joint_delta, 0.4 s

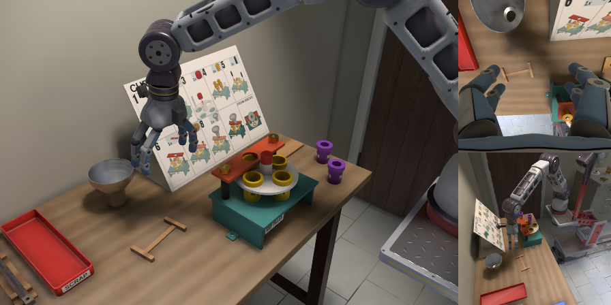R joints -38 38 78 -4 58 132, 835 398 180, 11 1 -99, -4 -100 -1, 111, tips 18 -64 147, 18 63 147, -18 63 147, -18 -63 147. Torso joints 374. Base. Camera 236 836 657, 57 -61 -55, -74 -68 -1

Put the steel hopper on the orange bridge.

R516625306507524303501t500500500i500501500m500500500r500500500 B500500500
